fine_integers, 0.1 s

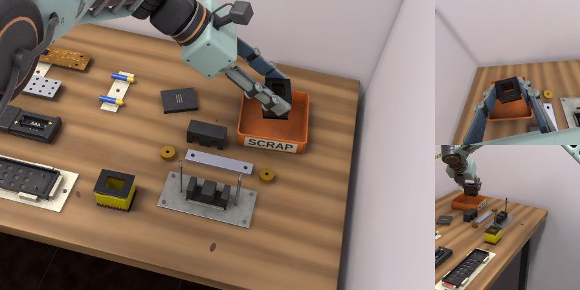R 719 -162 101, 29 -69 -67, -92 -40 1, 51. Camera 117 -292 727, 57 21 -79, 41 -91 6
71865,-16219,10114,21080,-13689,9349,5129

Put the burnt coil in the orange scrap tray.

72979,-16385,9097,21213,-13431,9594,4163
